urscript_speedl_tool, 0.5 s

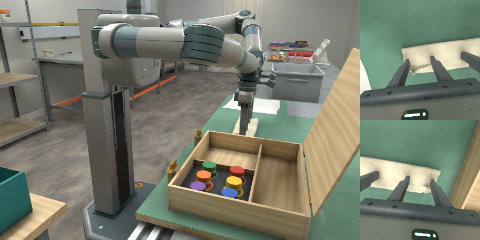R 256 409 994, 0 100 0, -33 0 -94, 63. L 312 409 1150, 0 100 0, -34 0 -94, 63. Base. Camera 447, 0 35 94, 100 -1 0

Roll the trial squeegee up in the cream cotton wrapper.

speedl(in_tool([-0.004, 0.001, 0.002, 0.00, 0.00, 0.00]), a=5) # right
rq_move(130) # right
speedl(in_tool([-0.005, 0.000, 0.003, 0.00, 0.00, 0.00]), a=5) # left
rq_move(130) # left
set_base([0.000, 0.000, 0.000])
